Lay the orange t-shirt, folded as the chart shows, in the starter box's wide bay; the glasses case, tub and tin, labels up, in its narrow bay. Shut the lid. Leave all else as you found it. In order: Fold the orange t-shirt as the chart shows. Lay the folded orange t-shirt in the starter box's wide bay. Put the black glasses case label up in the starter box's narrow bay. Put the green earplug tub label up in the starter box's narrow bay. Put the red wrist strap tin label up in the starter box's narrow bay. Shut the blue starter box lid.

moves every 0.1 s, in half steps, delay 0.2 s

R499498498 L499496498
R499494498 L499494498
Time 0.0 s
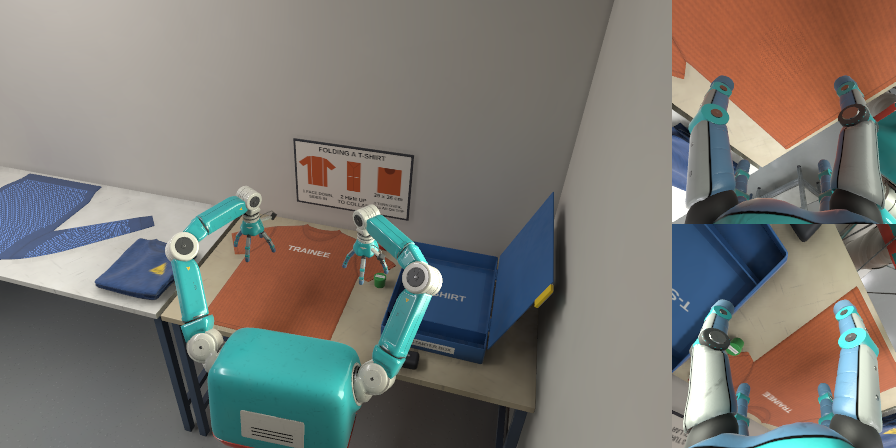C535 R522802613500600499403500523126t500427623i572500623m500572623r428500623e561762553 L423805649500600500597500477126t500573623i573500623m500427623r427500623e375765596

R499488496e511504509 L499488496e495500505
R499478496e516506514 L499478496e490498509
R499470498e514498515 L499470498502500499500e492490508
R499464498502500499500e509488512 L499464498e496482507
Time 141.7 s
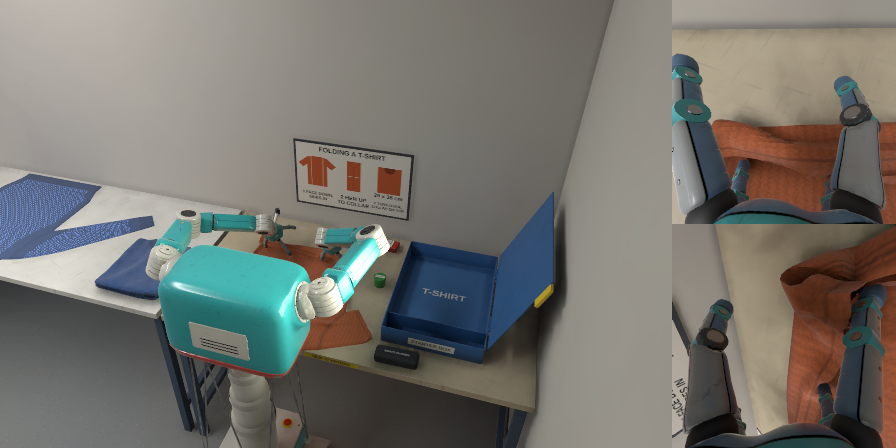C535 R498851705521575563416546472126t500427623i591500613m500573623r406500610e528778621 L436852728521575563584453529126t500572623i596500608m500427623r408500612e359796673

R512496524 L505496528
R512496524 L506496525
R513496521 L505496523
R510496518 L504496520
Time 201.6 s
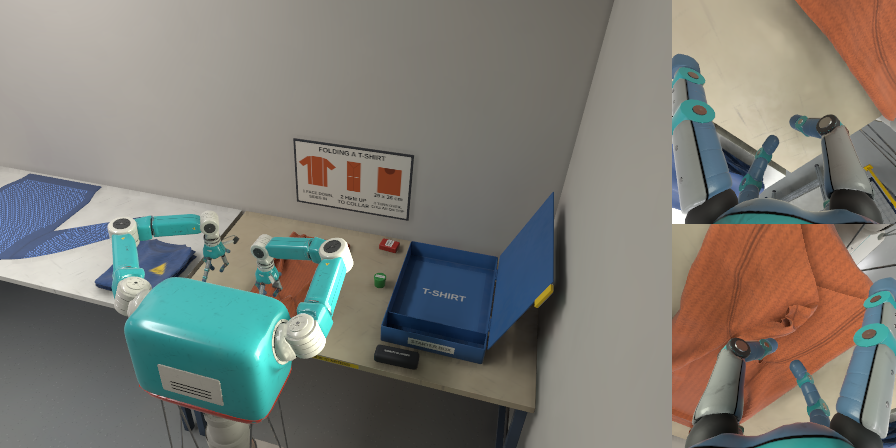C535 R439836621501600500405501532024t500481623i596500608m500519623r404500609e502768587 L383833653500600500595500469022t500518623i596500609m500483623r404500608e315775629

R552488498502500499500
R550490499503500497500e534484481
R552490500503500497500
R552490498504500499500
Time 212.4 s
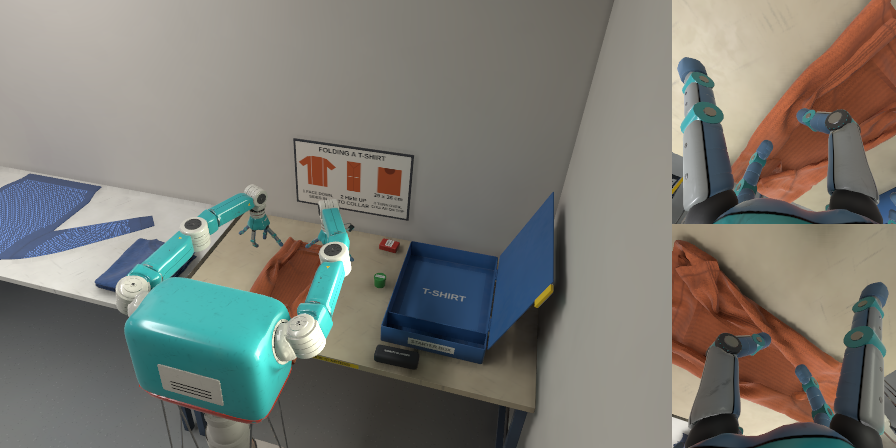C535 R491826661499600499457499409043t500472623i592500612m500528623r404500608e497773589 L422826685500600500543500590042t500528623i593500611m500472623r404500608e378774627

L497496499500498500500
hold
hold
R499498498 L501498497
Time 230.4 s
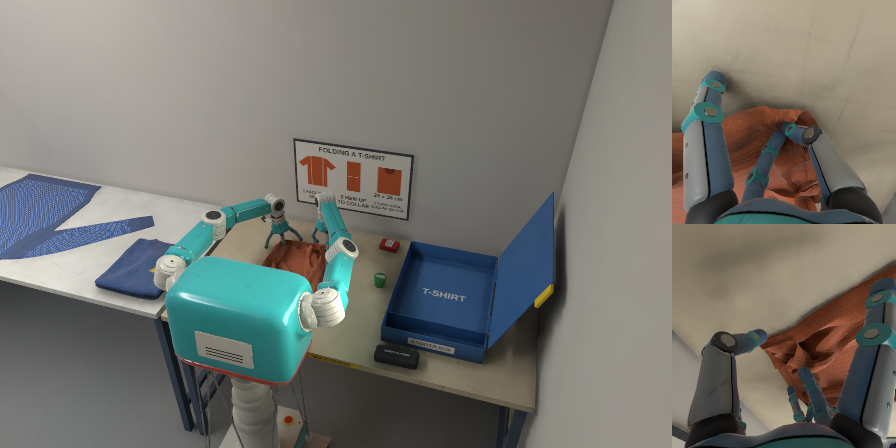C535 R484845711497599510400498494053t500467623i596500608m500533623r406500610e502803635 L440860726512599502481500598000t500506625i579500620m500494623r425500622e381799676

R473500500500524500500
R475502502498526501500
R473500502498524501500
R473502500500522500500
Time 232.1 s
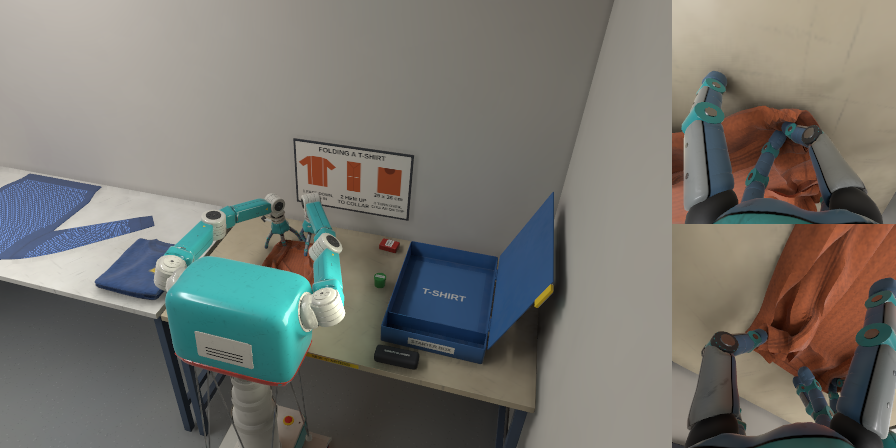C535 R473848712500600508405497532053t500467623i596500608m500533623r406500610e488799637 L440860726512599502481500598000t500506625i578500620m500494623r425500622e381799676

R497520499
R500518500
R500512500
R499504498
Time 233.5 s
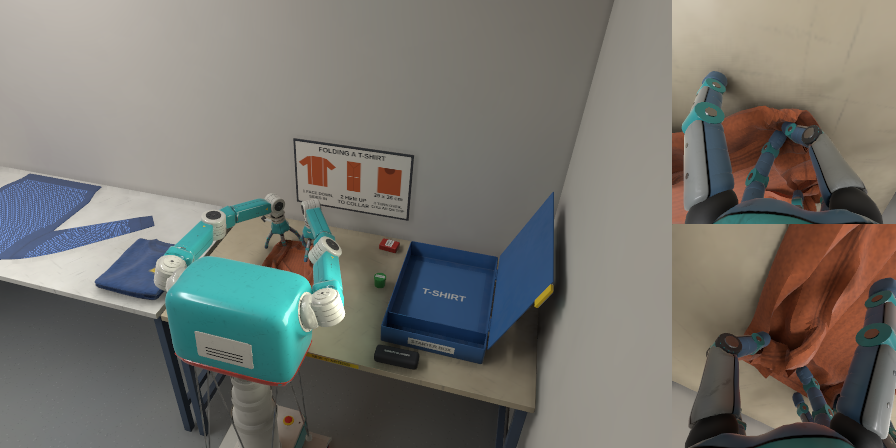C535 R472855711500600508405497532043t500472623i596500608m500529623r406500611e488803636 L440860726512599502481500598000t500506625i578500620m500494623r425500622e381799676

Rt500506500m500495500
Rt500506500m500495500
Rt500506500m500495500
Rt500506500m500495500
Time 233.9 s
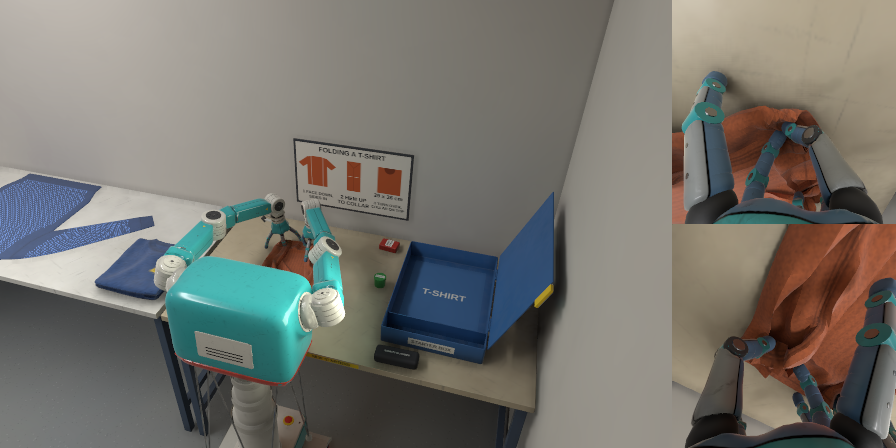C535 R472855711500600508405497532030t500480623i596500608m500523623r406500611e488803636 L440860726512599502481500598000t500506625i578500620m500494623r425500622e381799676

Rt500506500m500495500
Rt500506500m500495500
Rt500506500m500495500
Rt500506500m500494500
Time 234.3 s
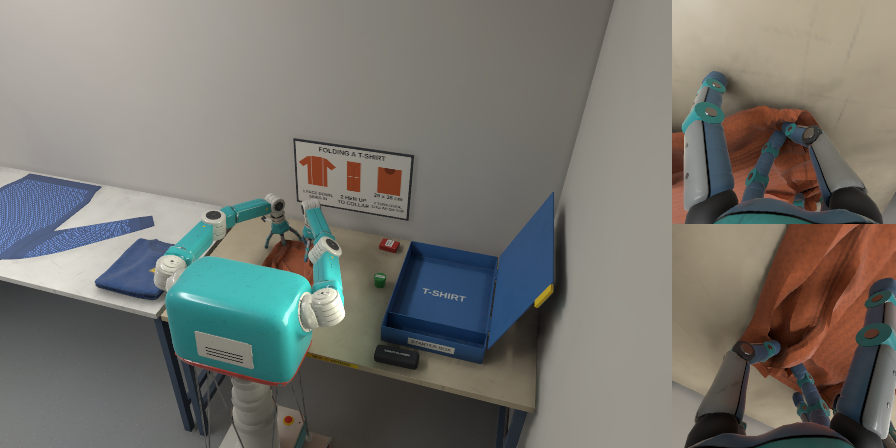C535 R472855711500600508405497532017t500487624i596500608m500518623r406500611e488803636 L440860726512599502481500598000t500506625i578500620m500494623r425500622e381799676

Rt500506500m500494500
Rt500506500m500494500
Rt500506499m500494499
Rt500506499m500494499
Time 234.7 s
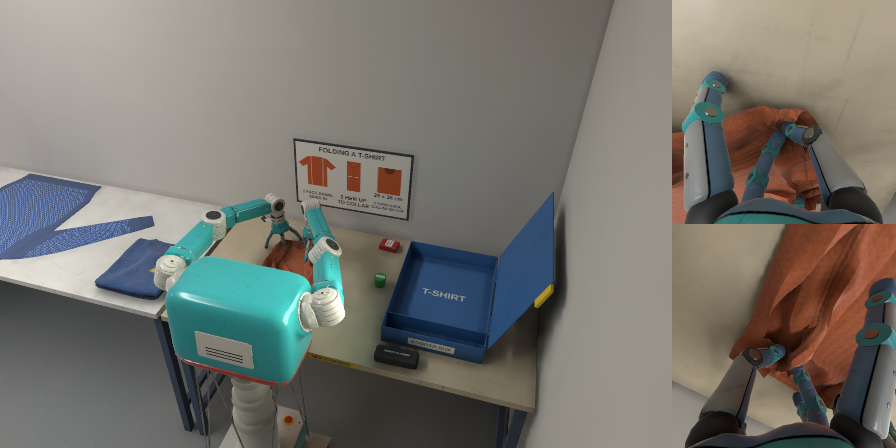C535 R472855711500600508405497532005t500494624i596500608m500512624r406500611e488803636 L440860726512599502481500598000t500506625i578500620m500494623r425500622e381799676

Rt500506499m500493499
hold
Rt500506497m500493497
Rt500519488i497500503m500476484r499500499
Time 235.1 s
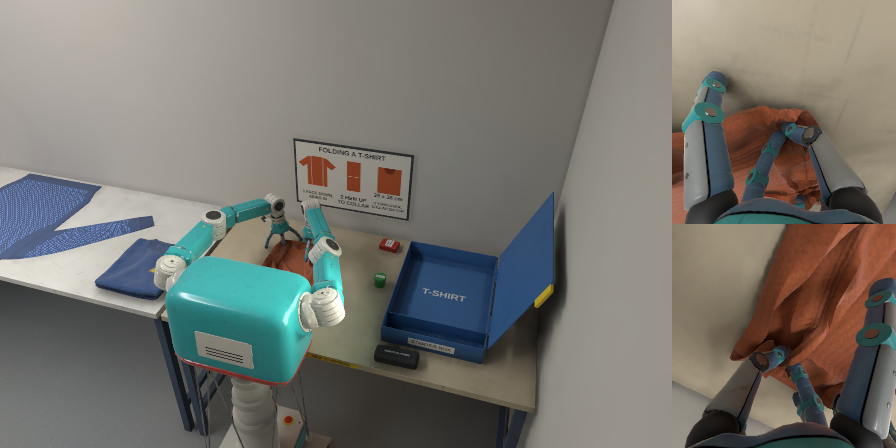C535 R472855711500600508405497532001t500496625i596500608m500510625r406500611e488803636 L440860726512599502481500598000t500506625i578500620m500494623r425500622e381799676

Rt500529478i495500504m500464469r502500502
R498498501t500533472i495500504m500459460r505500504
Ri495500504r506500504
Ri495500504r506500504
Ri495500504r506500504
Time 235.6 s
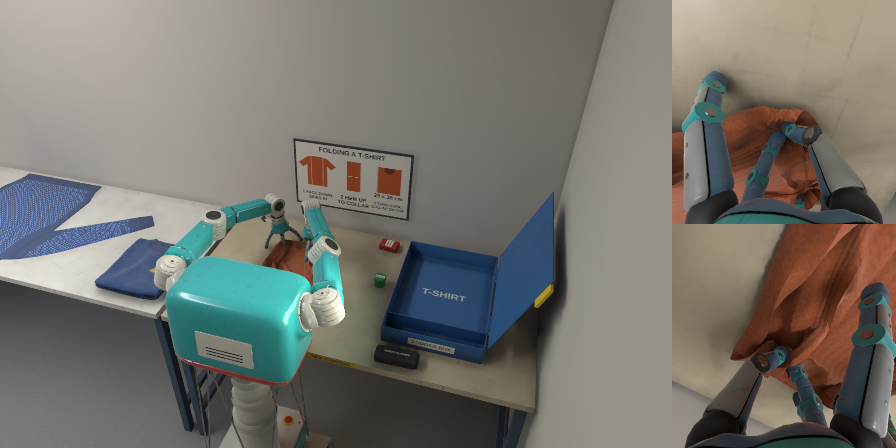C535 R472855712500600508405497532000t500497625i591500612m500509624r409500613e487802636 L440860726512599502481500598000t500506625i578500620m500494623r425500622e381799676

Ri494500504r506500504
Ri494500504r506500503
Ri494500504r505500503
R497496499i495500503r504500502
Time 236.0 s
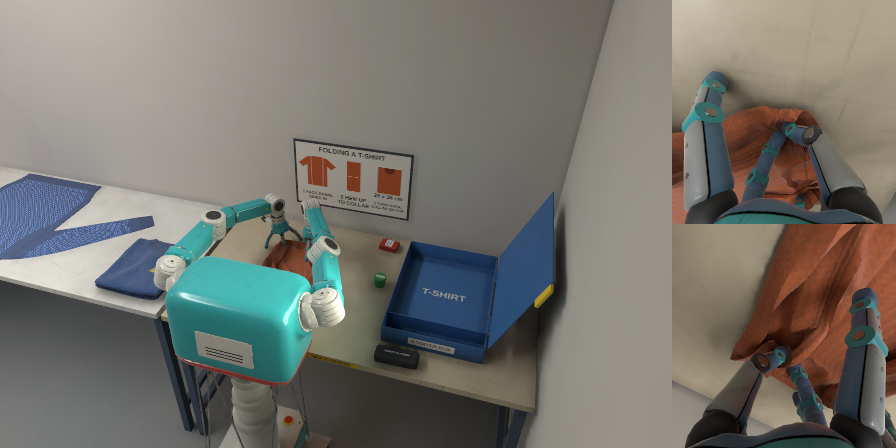C535 R472855712500600508405497532000t500497625i585500617m500509624r418500619e487802636 L440860726512599502481500598000t500506625i578500620m500494623r425500622e381799676

Rr504500502
Rr503500501
Ri499500501
Ri499500501r502500501
Ri499500500
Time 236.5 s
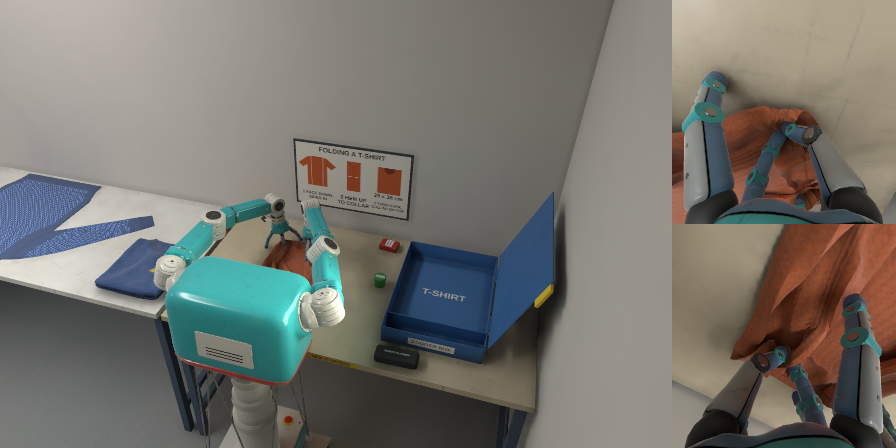C535 R472855712500600508405497532000t500497625i580500620m500509624r423500621e486802636 L440860726512599502481500598000t500506625i578500620m500494623r425500622e381799676

Ri502500498
Ri502500498
R497498499i499500500
Ri496500502
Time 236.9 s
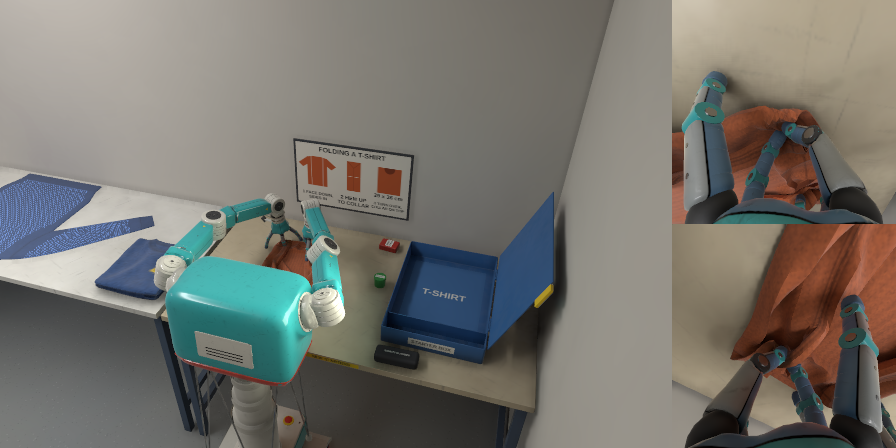C535 R472855712500600508405497532000t500497625i579500621m500509624r424500622e486802636 L440860726512599502481500598000t500506625i578500620m500494623r425500622e381799676

Ri495500502
hold
hold
hold
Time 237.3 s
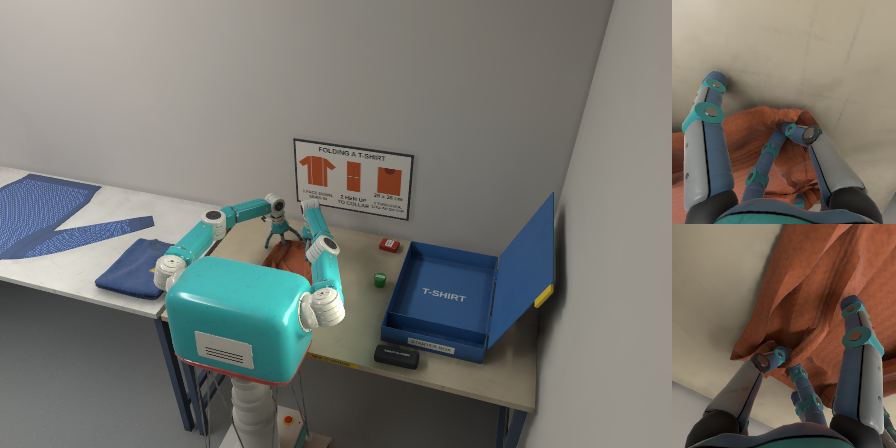C535 R472855712500600508405497532000t500497625i576500621m500509624r424500622e486802636 L440860726512599502481500598000t500506625i578500620m500494623r425500622e381799676

hold
R500492500 L501500497
R502486499 L501498497
R506478498 L501496497
R511472496 L503494497
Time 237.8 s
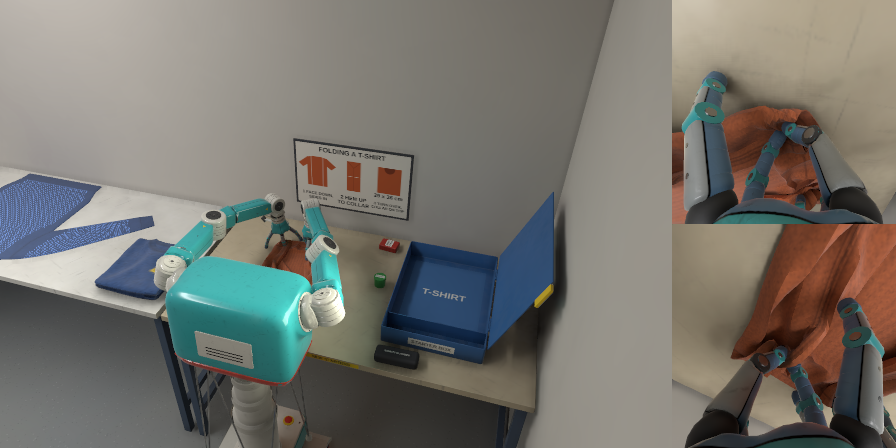C535 R472854712500600508405497532000t500497625i575500622m500509624r424500622e486801636 L440860726512599502481500598000t500506625i578500620m500494623r425500622e381799675

R513466496 L503494497
R517468495 L505494496
R522474495 L505494496
R525482494499500498500 L505494496
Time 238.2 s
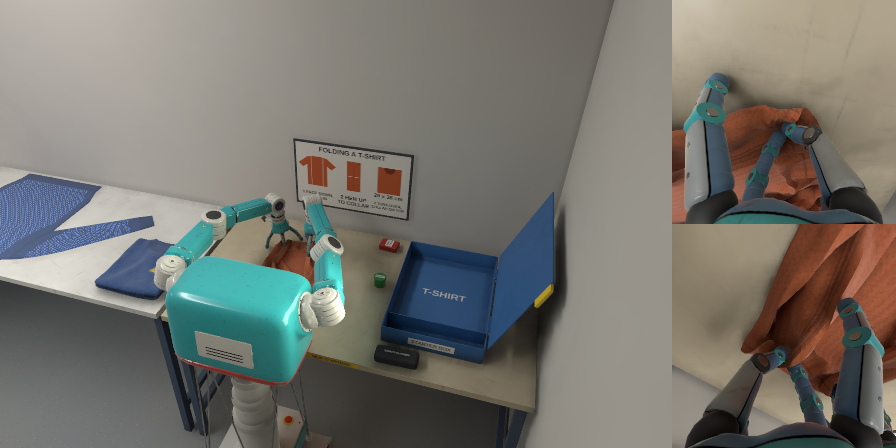C535 R474849712500600508405497531000t500497625i575500622m500509624r424500622e489800636 L440860726513599502481500598000t500506625i576500621m500494623r425500622e381798675

R529484493 L505496496
R531486492e539502496 L505496496
R535486491502500499500e543506497 L508496498
R537488492e538508494 L508496498
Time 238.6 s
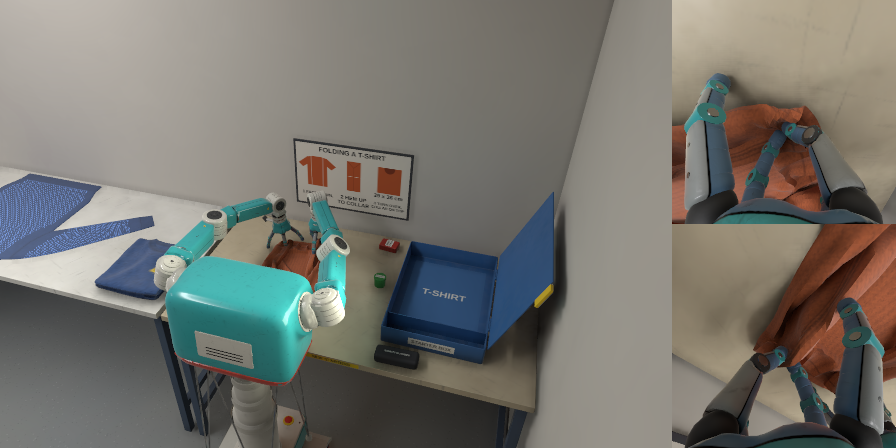C535 R480845711501600508405498531000t500497625i575500622m500509624r424500622e495801636 L442859726513599502481500598000t500506625i576500622m500494623r425500622e382798675

R539490492501500497500 L508496498
R541490491 L507498496
R545492490 L510498497
R547494489 L510496497
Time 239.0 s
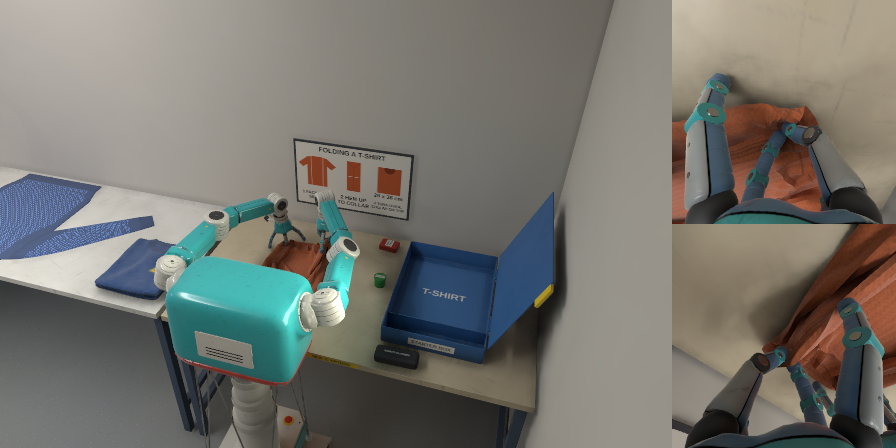C535 R490843709502600509405499531000t500497625i575500622m500509624r424500622e506802635 L444859725513599502481501598000t500506625i576500622m500494623r425500622e385798674

R541494491 L510496497
R536496493499500498500 L508496498
R525496494 L505498496
R517496495 L503496497
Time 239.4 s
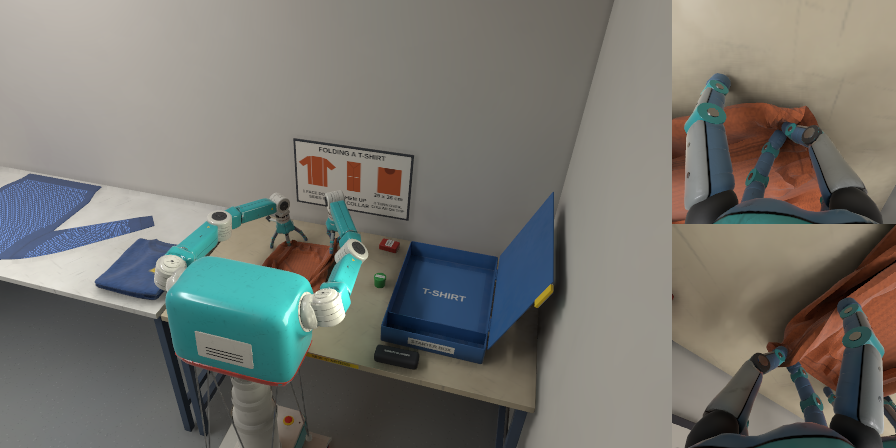C535 R499842707503600509405500531000t500497625i575500622m500509624r424500622e512804633 L446859725513599502481501598000t500506625i576500622m500494623r425500622e387798673

R508496498502500499500
hold
hold
hold
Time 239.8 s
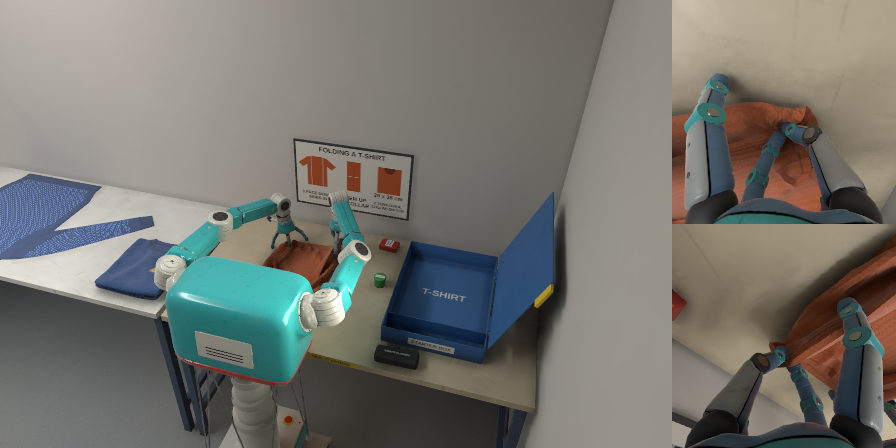C535 R502842707503599510405500531000t500497625i575500622m500509624r424500622e514804632 L446859725513599502481500598000t500506625i576500622m500494623r425500622e388798673

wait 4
R503500495
R508506493
R516514491 L499498498
R519518488
R521520487
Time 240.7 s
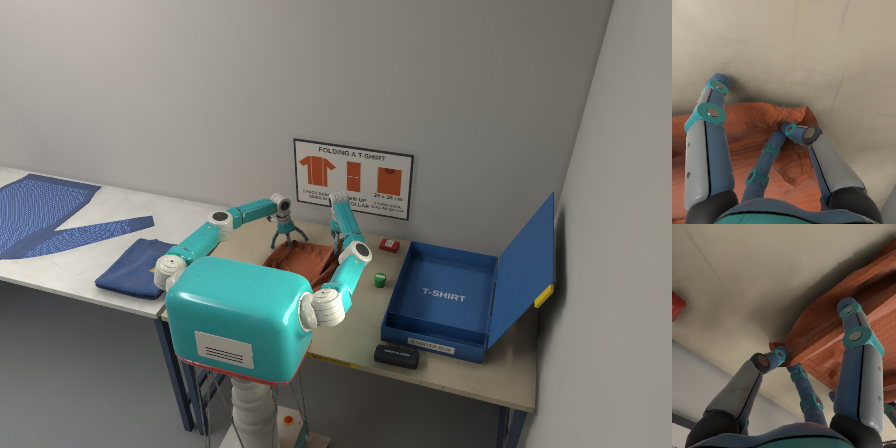C535 R502843707503599510405500531000t500497625i575500622m500509624r424500622e515805632 L446859725513599502481500598000t500506625i576500622m500494623r425500622e388798673

R521522487
R519520488
R519518488
R515514489
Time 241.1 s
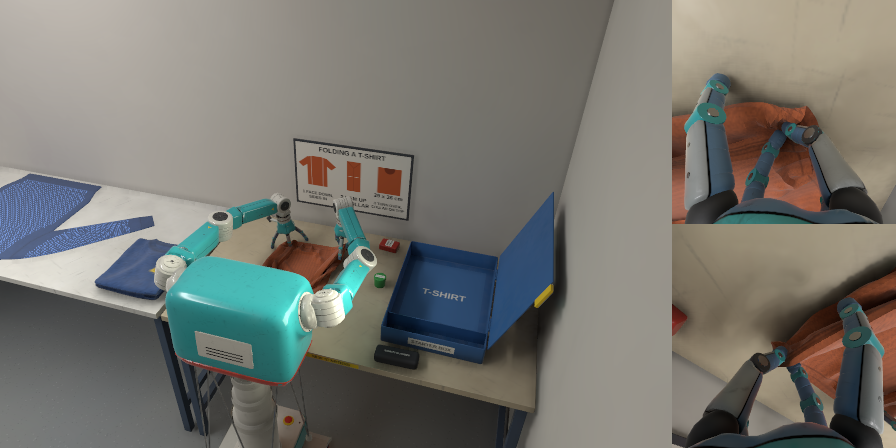C535 R507848704503599510405500531000t500497625i575500622m500509624r424500622e520809629 L446859725513599502481500598000t500506625i576500622m500494623r425500622e388798673

R510510493
hold
R501498497
hold
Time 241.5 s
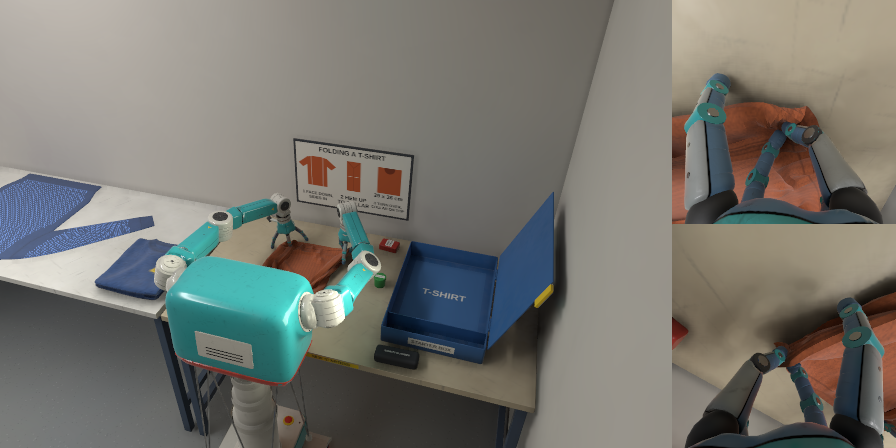C535 R510852702503599510405500531000t500497625i575500622m500509624r424500622e523813627 L446859725513599502481500598000t500506625i576500622m500494623r425500622e388798673

hold
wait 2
R496498499
R492498501
R487498504
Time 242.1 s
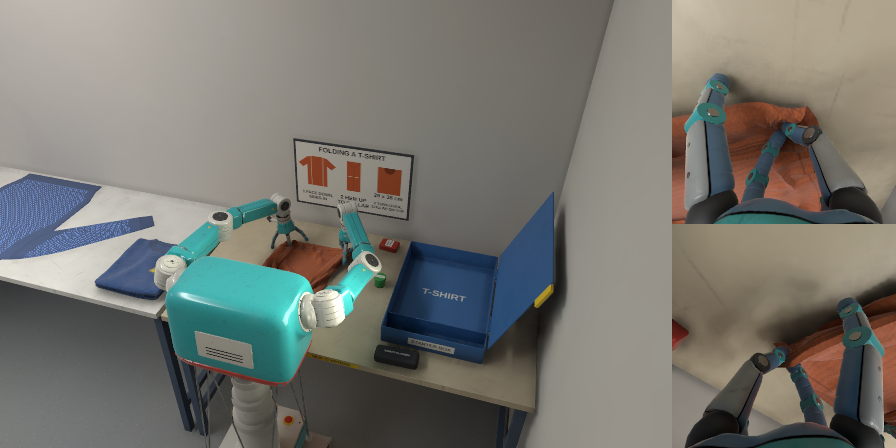C535 R510852702503599510405500531000t500497625i575500622m500509624r424500622e523813627 L446859725513599502481500598000t500506625i576500622m500494623r425500622e388798673

R482498508
R478498511
R474496510
R472492511
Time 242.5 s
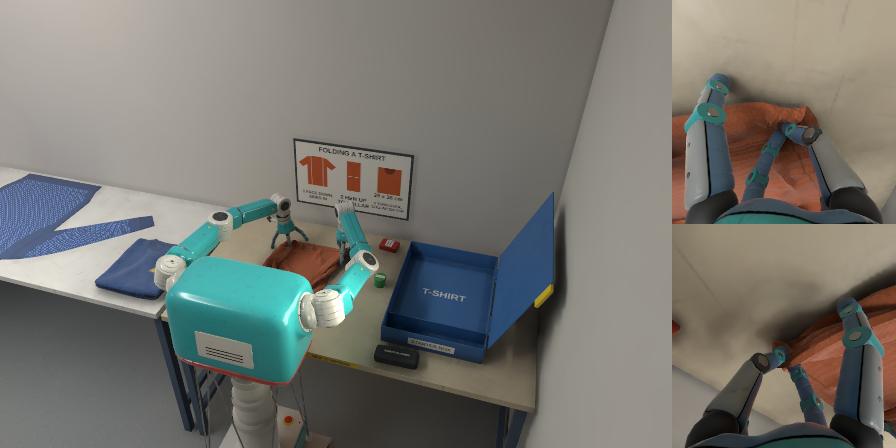C535 R507853704503599510405500531000t500497625i575500622m500509624r424500622e519812629 L446859725513599502481500598000t500506625i576500622m500494623r425500622e388798673

R470490512
R470488512
R470490512
R472492511
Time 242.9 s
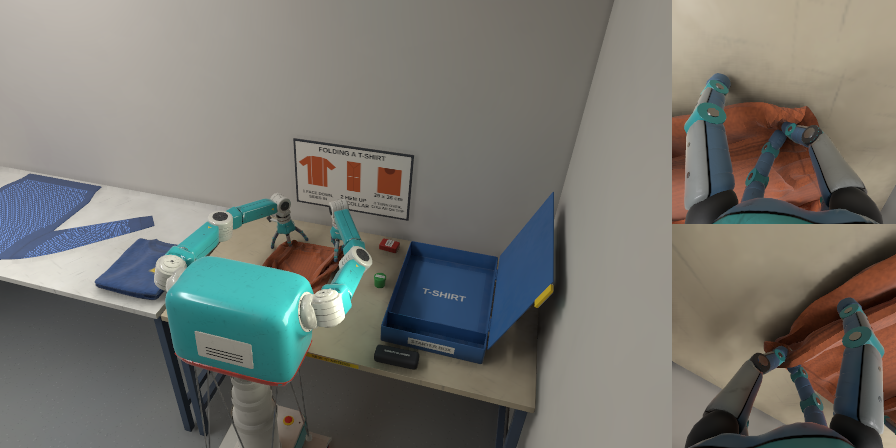C535 R500851707503600509405500531000t500497625i575500622m500509624r424500622e513809632 L446859725513599502481500598000t500506625i576500622m500494623r425500622e388798673

R472496511502500499500
R472500511
R472504511502500499500
R472508511504500499500
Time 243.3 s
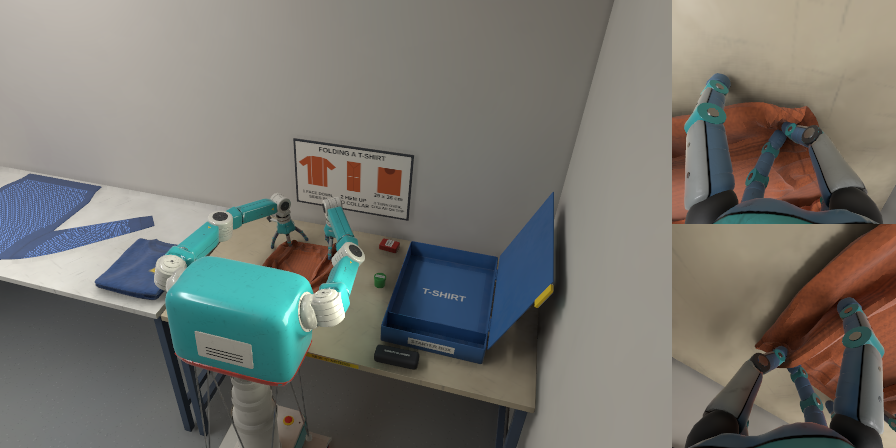C535 R494851710503599510405500531000t500497625i575500622m500509624r424500622e507807634 L446859725513599502481500598000t500506625i576500622m500494623r425500622e388798673

R474508510
R478508509
R481508506502500499500
R489506504
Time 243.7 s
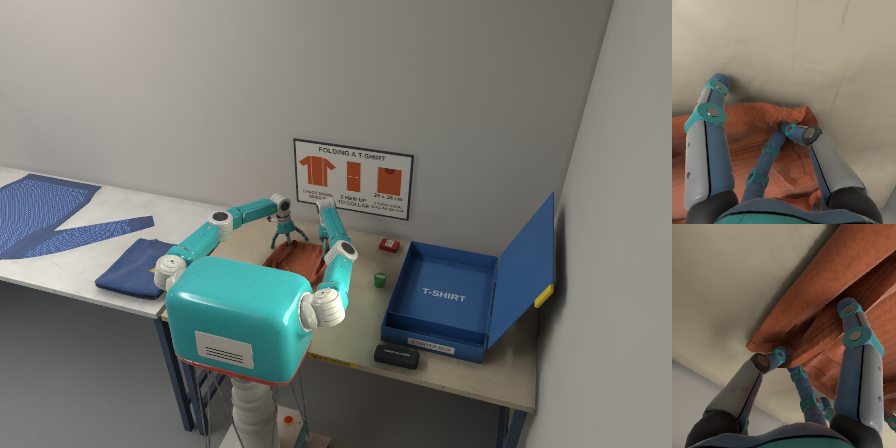C535 R489853712504599511405500531000t500497625i575500622m500509624r424500622e502806635 L446859725513599502481500598000t500506625i576500622m500494623r425500622e388798673

R492504501
hold
hold
R500496500
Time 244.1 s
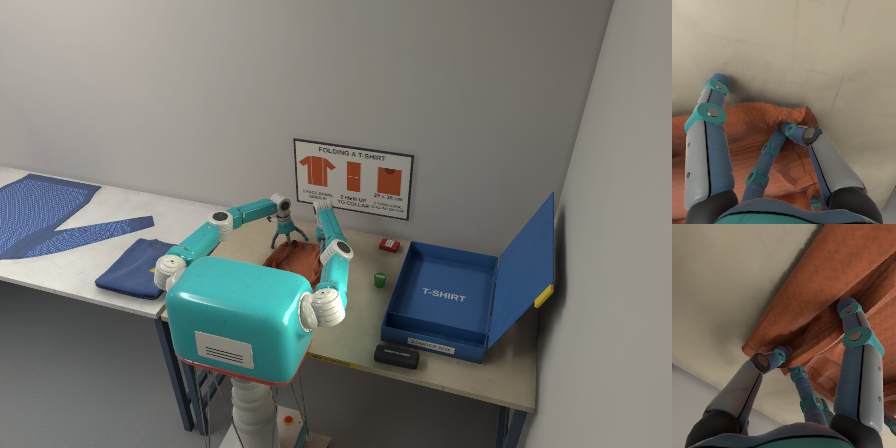C535 R487855713504599512405500531000t500497625i575500622m500509624r424500622e498805636 L446859725513599502481500598000t500506625i576500622m500494623r425500622e388798673

hold
hold
hold
Rt500532473m500460462
